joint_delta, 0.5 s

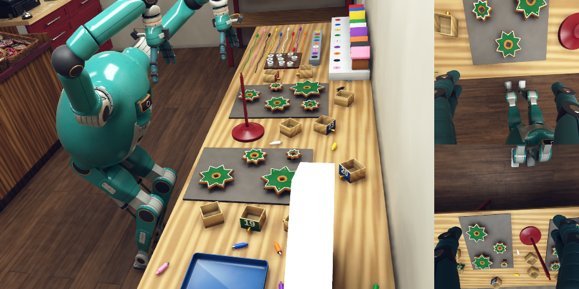R joints 17 147 50 86 -35 109 134, 377 -226 333, 0 0 -100, 0 100 0, 126, tips 0 -75 146, 12 74 147, -12 74 147. L joints 150 72 -87 96 -62 97 -37, 500 169 225, 10 -6 -99, -9 -99 5, 126, tips 0 75 145, 12 -74 147, -12 -74 147. Torso joints 349. Base. Camera 920 -1399 866, -27 79 -56, 96 23 -14

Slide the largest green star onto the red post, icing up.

R500500500500500500500500 L312391700293270379232500 B500500500
